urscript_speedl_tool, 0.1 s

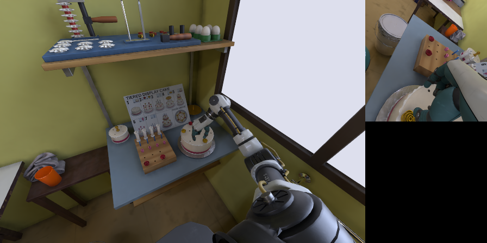R 92 550 507, 0 100 0, -96 0 -29, 26, tips 15 18 124, 15 75 126, 6 44 74, -10 41 65, -22 39 59. Base. Head -32 40. Camera 699, 0 65 76, 100 0 0

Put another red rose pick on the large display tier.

speedl(in_tool([0.011, 0.287, 0.055, 0.01, 0.00, -0.08]), a=5)
rq_move(185)
set_thumb([0.000, 0.000, 0.000])
set_index([0.000, 0.000, 0.000])
set_middle([0.000, 0.000, 0.000])
set_ring([0.000, -0.010, 0.005])
set_little([0.000, 0.000, 0.000])
set_base([0.000, 0.000, 0.00])
set_head([0.00, 0.00])
